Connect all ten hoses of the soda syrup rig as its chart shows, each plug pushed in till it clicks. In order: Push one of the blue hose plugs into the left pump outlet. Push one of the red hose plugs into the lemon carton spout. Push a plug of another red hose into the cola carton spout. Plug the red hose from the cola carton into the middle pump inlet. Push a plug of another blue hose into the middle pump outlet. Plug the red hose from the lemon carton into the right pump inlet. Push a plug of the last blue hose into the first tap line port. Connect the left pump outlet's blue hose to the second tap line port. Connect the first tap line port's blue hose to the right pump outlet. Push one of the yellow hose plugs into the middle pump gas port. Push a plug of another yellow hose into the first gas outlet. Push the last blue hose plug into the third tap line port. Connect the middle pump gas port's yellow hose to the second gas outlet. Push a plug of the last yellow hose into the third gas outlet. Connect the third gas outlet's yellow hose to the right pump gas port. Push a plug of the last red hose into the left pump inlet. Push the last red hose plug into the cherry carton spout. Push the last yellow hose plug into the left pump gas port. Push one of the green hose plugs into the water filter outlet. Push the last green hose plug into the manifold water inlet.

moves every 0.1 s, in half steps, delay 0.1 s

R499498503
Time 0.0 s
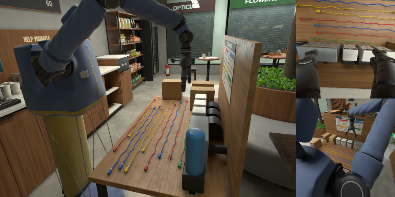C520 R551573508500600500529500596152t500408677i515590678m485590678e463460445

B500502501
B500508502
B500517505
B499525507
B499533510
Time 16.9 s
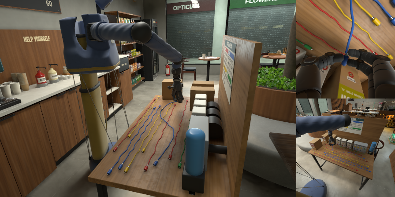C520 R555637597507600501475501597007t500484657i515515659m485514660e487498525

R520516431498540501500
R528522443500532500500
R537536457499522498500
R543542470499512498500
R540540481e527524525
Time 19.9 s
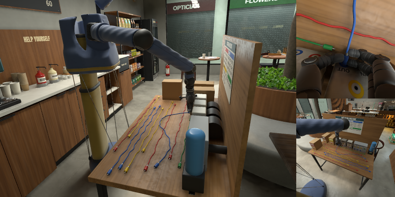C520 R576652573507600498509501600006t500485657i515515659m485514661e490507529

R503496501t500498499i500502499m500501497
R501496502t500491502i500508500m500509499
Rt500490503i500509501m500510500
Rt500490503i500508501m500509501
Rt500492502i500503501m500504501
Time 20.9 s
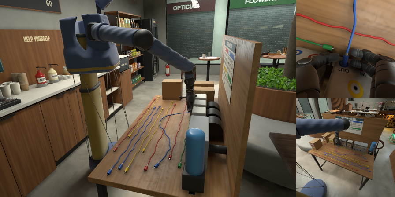C520 R576652573508600498510501600029t500472659i515524660m485524660e490507529

R494480502t500511496i500493497m500494497
R487466504t500516492i500489494m500489494
R478454509t500514493i500489495m500489495
R463446516501498502500t500508497m500492498e481472481
R448448520501496502500t500490507i500507505m500507505e476472476
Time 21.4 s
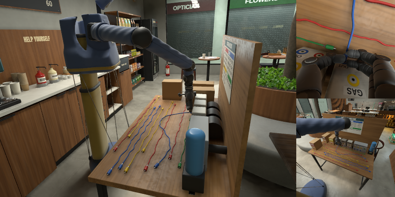C520 R573645574507600498509501600000t500490651i515511655m485512655e488504526

R448458527500492500500t500488507e482478483
R456468535500486500500e488488489
R471480541501476502500i500504501
R481490546499468503500
R488492554499460503500
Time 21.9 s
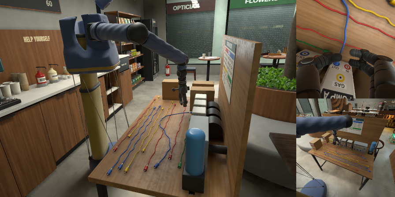C520 R562637581507600499495501600018t500479658i515520660m485519660e483498521

R486494563501454502500
R485496567500450500500
R485496572500446500500e529492525
R485498574500444500500e532494530
R485498574500444500500e533498532
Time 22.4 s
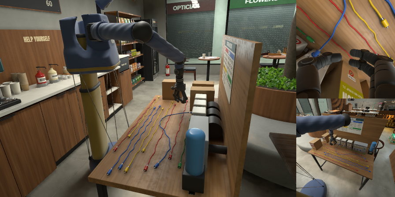C520 R559637598507600502453502588019t500478658i515520660m485520660e489497527

R486500576502446499500e534500534
R485504574503446501500e534498534
R487504573501444502500
R485506574500444500500
R485506572500448500500
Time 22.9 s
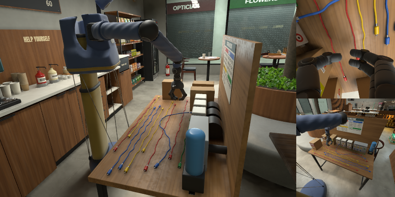C520 R555638617505600505416501554019t500478658i515520660m485520660e498495536

R485506567500450500500
R487506559500456500500
R490506547502464499500e525500532
R491510538502472499500
R495516531500478500500
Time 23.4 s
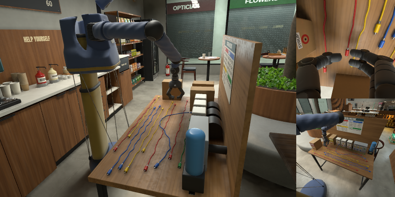C520 R552640632503600506402501518019t500478658i515520660m485520660e506495546

R495530518500488500500
R497538509500494500500
R497534503
R497520503
hold
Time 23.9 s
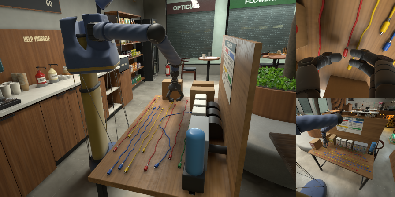C520 R552649635502600506400501509019t500478658i515520660m485520660e510500551

R499500503
hold
hold
R498504501501500502500
R498512501501502504500
R498524501502504506500
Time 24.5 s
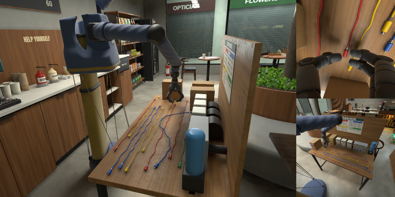C520 R552650635501600507400501509019t500478658i515520660m485520660e510501551

R498534501502504508500
R498536501
R499528503
R499520503e502514506
R497514503e505508509
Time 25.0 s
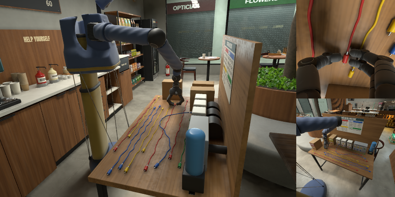C520 R552658635497600508401496511019t500478658i515520660m485520660e510507553

R499506503
hold
hold
Rt500506501i500496501m500495500
hold
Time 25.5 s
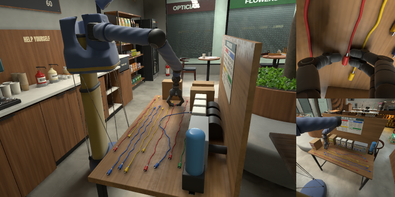C520 R552660635497600508401496511019t500479658i515520659m485520660e511507554

Ri500496501m500495500
Rt500498501i500496501m500495500
Ri500496500m500500499
Rt500498500i500495500m500500499
hold
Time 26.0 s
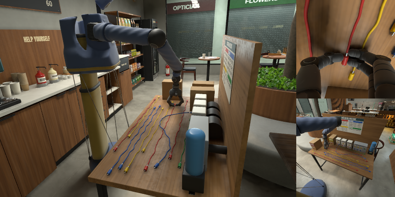C520 R552660635497600508401496511010t500482658i515516660m485515661e511507554

Ri500496501
Rt500502500i500499500m500497499
Rt500506497i500496498m500494497
Rt500510495i500493497m500491496
Rt500510495i500493497m500491496
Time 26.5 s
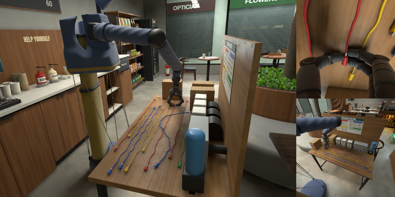C520 R552660635497600508401496511009t500483658i515513659m485515660e511507554

hold
R498496501t500509496i500493497
R498488501
R499478503i500492497
R499468503
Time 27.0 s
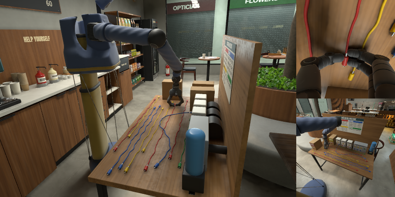C520 R552660635497600508401496511007t500485657i515513659m485515660e511507554

R499464503
R499466503
R499474503
R498484501
hold
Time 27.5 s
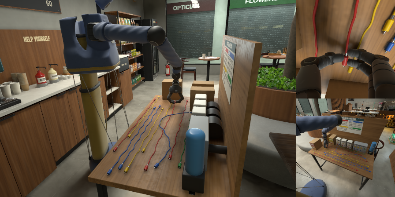C520 R552652635497600508401497511007t500485657i515513660m485514660e510503552

Rt500509495m500490495
hold
R497496503
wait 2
R499490503
R499480503
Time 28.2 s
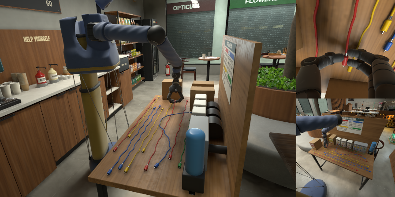C520 R552651635497600508401496511006t500485657i515513660m485514660e510502552

R499464503
R498454501500502500500
R502454499500510500500
R501464497500518500500e492486488
R503476495500526500500e492492488
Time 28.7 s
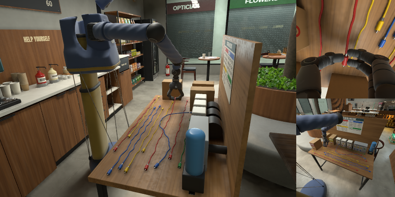C520 R552643635498600508401497514006t500485657i515513660m485514660e508498549

R504484492500534500500e489498485
R505490490499542498500
R507492487499550498500
R507496487499554498500
R506496486499556498500
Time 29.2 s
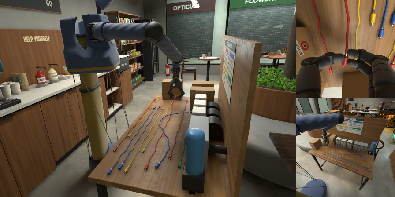C520 R554640632501600509411497546006t500485657i515513660m485514660e505498545

R507496487499556496500
R507496487497558497500e490510488
R508494487497558499500e494510494
R508494487497556499500e494512494
R506496486497556499500e494514494
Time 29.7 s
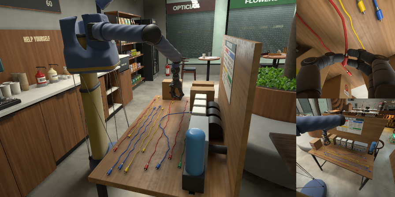C520 R556639628507600506446499584006t500485657i515513660m485514660e502501541

R507494487497556497500e497512499
R508496487497554499500e501512504
R511500488497550499500e504512507
R513504490497544499500
R518508490497536499500
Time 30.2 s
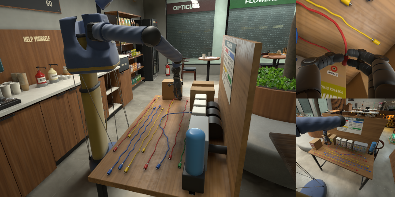C520 R559639624509600500492501600006t500485657i515513660m485514660e502504541

R524518490497528499500
R530528489500518500500
R534534489500510500500
R535534491
R526526496
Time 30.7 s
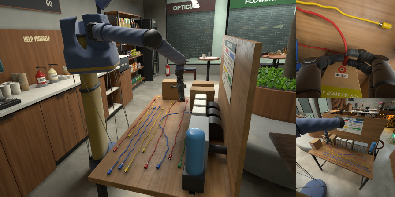C520 R566645620509600497514502599006t500485657i515513660m485514660e504509545

R516514497
R506504498
hold
R498496501499500498500
R497496503
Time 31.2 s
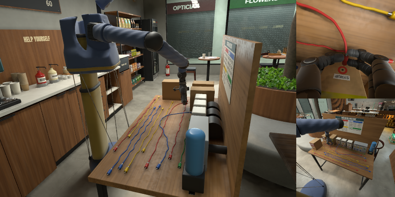C520 R571650619509600497514502599006t500485657i515513660m485514660e505511547

hold
hold
R503496501500502500500t500511494i500490494m500489494
R506496498t500514492i500488493m500487493e504500505
R510496497500504500500m500486493e507496508
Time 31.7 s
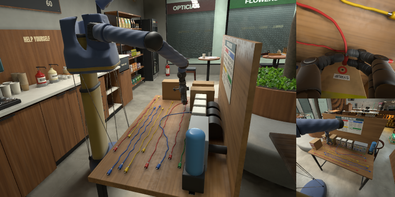C520 R571649619510599497515502599006t500485657i515513660m485514660e505511547

R513496496t500515492i500488493
R514494498500502500500
R512494498
R512496498
R512496498
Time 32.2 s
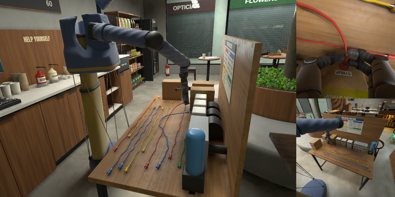C520 R574649618509600497517502599005t500485658i515512660m485513660e506510548

R516496497
R522496497
R522496497
R522496497t500516490i500488494m500486493
hold
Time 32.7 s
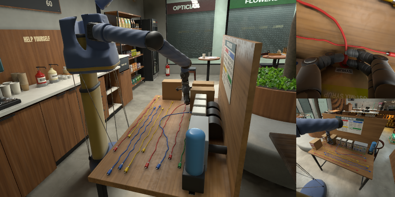C520 R576649617509600497517502599005t500485659i515511659m485513660e507511549

hold
hold
R504494501
R497494503
R489496505
